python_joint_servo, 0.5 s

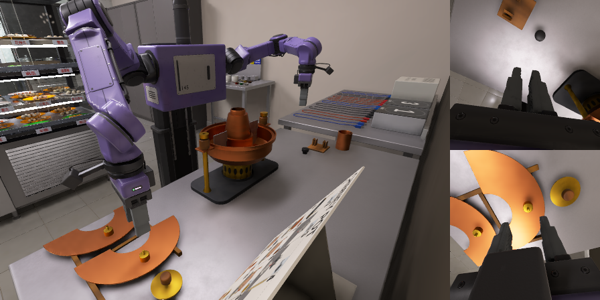R joints 129 32 0 76 -9 -60 -81, 554 -457 118, 0 0 -100, 100 -3 0, 44. L joints 146 73 37 118 71 103 32, 430 341 221, 1 0 -100, 45 -89 0, 14. Torso joints 725. Base. Camera 970 -562 455, -70 59 -41, 65 76 -2
right.servo_j([2.252, 0.554, 0.003, 1.320, -0.158, -1.055, -1.418])
right.gripper.move(0.044)
left.servo_j([2.556, 1.282, 0.642, 2.061, 1.234, 1.795, 0.561])
left.gripper.move(0.014)
torso.move(0.725)
base.move(0.000, 0.000, 0.000)

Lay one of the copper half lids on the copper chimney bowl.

right.servo_j([2.224, 0.571, 0.026, 1.288, -0.173, -1.060, -1.483])
left.servo_j([2.555, 1.281, 0.643, 2.060, 1.234, 1.795, 0.562])
